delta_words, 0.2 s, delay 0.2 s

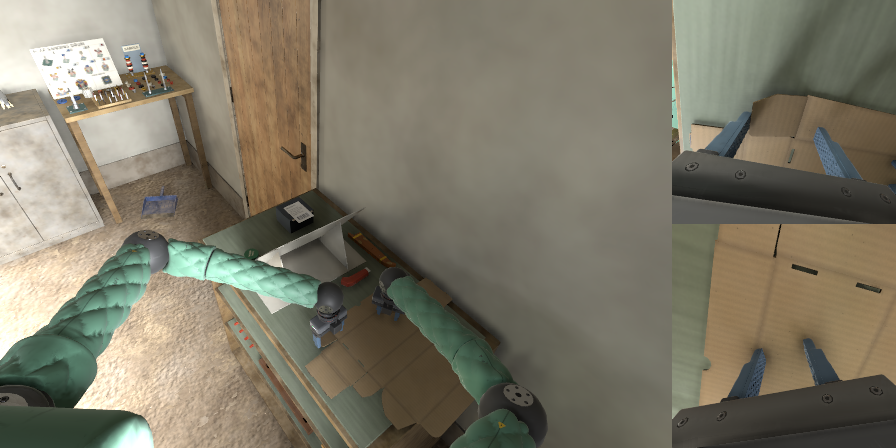R 222 1107 754, 5 99 13, 92 0 -38, 50. L 22 1098 662, 4 100 3, 76 -5 64, 82. Base. Camera 1135, 3 68 73, 100 -4 0

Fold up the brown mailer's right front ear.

R left 1 down 6 near 1 tipaway 0 open 1 L right 24 up 31 away 21 tipaway 0 close 22 B500500500
